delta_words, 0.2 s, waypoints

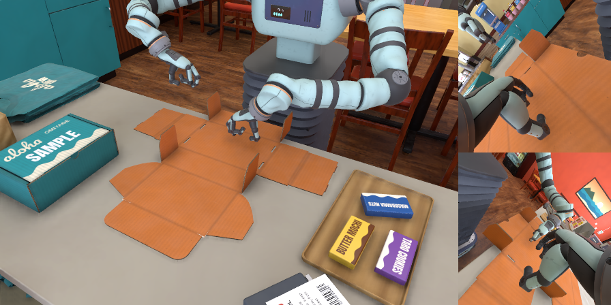R -120 451 913, 10 99 -5, 88 -12 -47, 25, tips 13 13 91, 13 66 92, 5 36 62. L 46 556 807, 0 100 0, 88 0 -48, 27, tips 13 -13 90, 13 -67 92, 5 -37 62. Base. Camera 1373, 1 60 80, 100 -1 0

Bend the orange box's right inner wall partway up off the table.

R left 50 down 5 near 8 tipaway 1 cw 1 tipleft 1 open 1t500500500i500500500m500500500 L left 28 near 23 tipaway 0 close 1t500500500i500501500m500500500
